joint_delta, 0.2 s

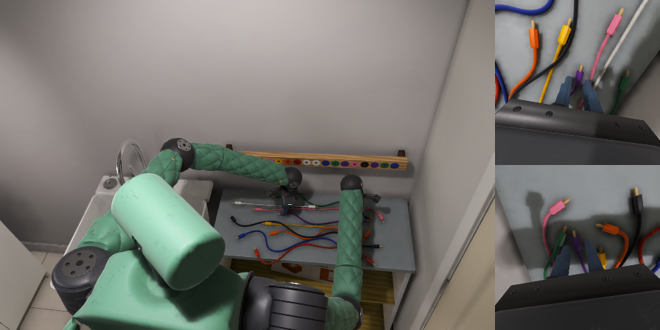R joints 22 13 -5 79 -2 -99 86, 814 -414 43, 2 -27 -96, -100 -7 0, 28. L joints 80 2 -126 65 -86 63 -7, 803 -85 45, -5 17 -98, 96 29 0, 22. Torso joints 922. Camera -262 -316 1534, 64 22 -73, 21 -97 -11

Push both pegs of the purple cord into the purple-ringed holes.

R501496502478501518500500 L482493498474497494489500
